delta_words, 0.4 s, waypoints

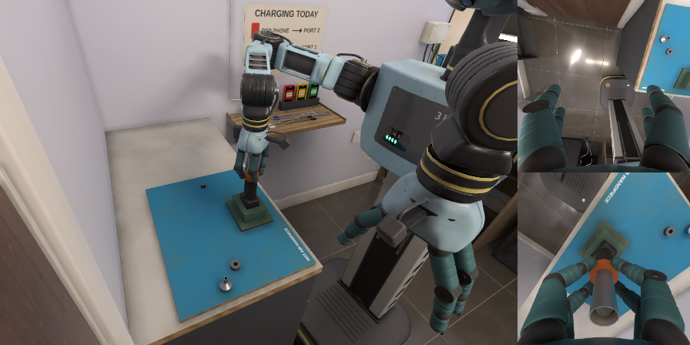R 13 426 572, 0 100 0, -39 0 -92, 18, tips 18 -17 131, 19 17 130, -19 17 130, -19 -17 130. L 191 283 202, 0 100 0, -56 0 83, 112, tips 19 66 131, 19 -66 131, -19 -66 131, -19 66 131. Base. Camera 586, 4 59 80, 100 -7 0

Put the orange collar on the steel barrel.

R down 3 tipaway 0 close 15t500509497i501485494m501485494r501515494 L right 0 B500500500
